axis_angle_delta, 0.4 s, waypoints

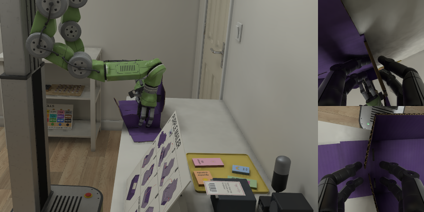R 440 -117 39, -16 9 -98, -19 97 12, 33, tips 19 -25 146, 18 24 147, -18 25 146, -18 -24 146. L 457 122 27, 29 -76 -58, 93 10 34, 11, tips 18 21 147, 18 -6 141, -18 -15 145, -18 24 147. Base. Camera 473 -1681 689, 2 94 -34, 100 0 5

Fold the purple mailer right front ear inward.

right position: 0.2 0.1 -0.1; gripper: 3.4; thumb: 0.0 0.0 0.0; index: 0.0 0.0 0.0; middle: 0.0 0.0 0.0; ring: 0.0 0.0 0.0
left position: -0.4 -0.2 -1.0; rotation: -0.40 -0.37 -0.84 0.7; gripper: 4.7; thumb: 0.0 0.0 0.0; index: 0.0 -3.7 0.9; middle: 0.0 -0.5 0.2; ring: 0.0 -0.7 0.0
base: 0.0 0.0 0.0
